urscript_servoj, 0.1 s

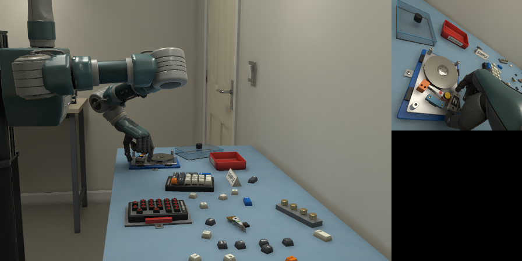R joints 95 -2 -112 129 -118 106 -27, 324 75 881, 3 -2 -100, 94 -35 4, 32, tips 15 14 124, 15 79 125, 6 43 74, -10 40 66, -21 39 60. Torso joints 664. Base. Camera 297 -1285 1246, 15 97 -20, 99 -15 1
servoj([1.6523, -0.0382, -1.9516, 2.2541, -2.0583, 1.8421, -0.4664])
rq_move(170)
set_thumb([0.015, 0.014, 0.124])
set_index([0.015, 0.079, 0.125])
set_middle([0.006, 0.043, 0.074])
set_ring([-0.010, 0.040, 0.066])
set_little([-0.021, 0.039, 0.060])
set_torso([0.664])
set_base([0.000, 0.000, 0.0000])

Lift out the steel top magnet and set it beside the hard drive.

rq_move(192)
set_thumb([0.015, 0.020, 0.124])
set_index([0.015, 0.074, 0.125])
set_middle([0.006, 0.044, 0.074])
set_ring([-0.010, 0.040, 0.067])
set_base([0.000, 0.000, 0.0003])
